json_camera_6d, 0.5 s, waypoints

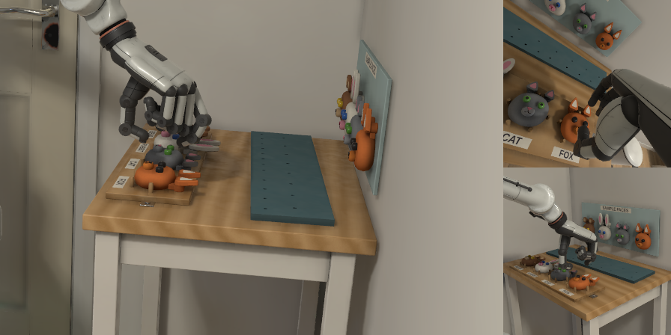R -159 -39 1485, -9 96 27, 98 13 -14, 30, tips 23 31 156, 23 103 159, 9 61 104, -14 56 92, -31 56 82. Base. Camera 460, 8 -96 -28
{"arm": {"position": [-0.159, -0.039, 1.485], "rotation": [0.174, -0.255, 0.951, 0.981, 0.129, -0.145], "gripper": 0.030, "thumb": [0.023, 0.031, 0.156], "index": [0.023, 0.103, 0.159], "middle": [0.009, 0.061, 0.104], "ring": [-0.014, 0.056, 0.092], "little": [-0.031, 0.056, 0.082]}, "base": [0.000, 0.000, 0.000]}

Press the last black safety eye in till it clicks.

{"arm": {"position": [-0.160, -0.055, 1.416], "rotation": [-0.095, -0.286, 0.954, 0.992, 0.052, 0.115], "gripper": 0.030, "thumb": [0.023, 0.031, 0.156], "index": [0.023, 0.102, 0.158], "middle": [0.009, 0.062, 0.105], "ring": [-0.015, 0.057, 0.094], "little": [-0.030, 0.055, 0.084]}, "base": [0.000, 0.000, 0.000]}
